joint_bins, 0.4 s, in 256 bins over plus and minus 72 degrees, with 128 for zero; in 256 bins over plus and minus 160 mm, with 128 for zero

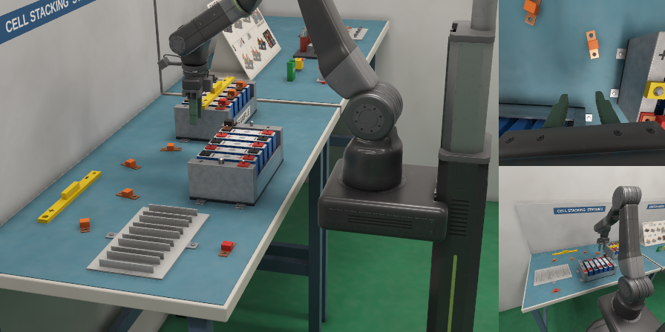R joints 5 37 87 1 54 -13, 554 -102 113, 4 1 -100, 14 -99 0, 43. Torso joints 484. Base. Camera -181 1769 845, 27 -87 -40, -96 -29 -3

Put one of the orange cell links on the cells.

129 149 102 127 137 117 99 128 128 128 128
